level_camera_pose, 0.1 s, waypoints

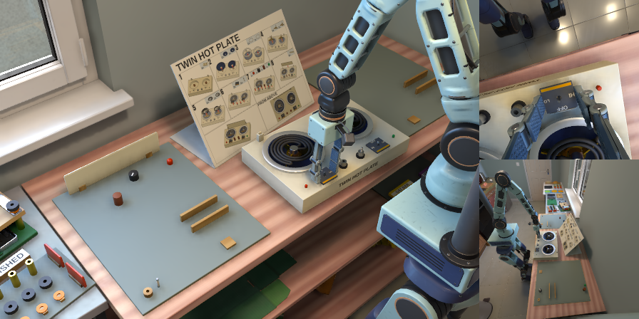R 209 1003 1076, 0 100 0, -80 0 -60, 50. Base. Camera 1085, -1 67 75, 100 1 0
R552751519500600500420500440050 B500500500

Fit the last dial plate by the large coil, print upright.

R552751519500600500420500440057 B500501500
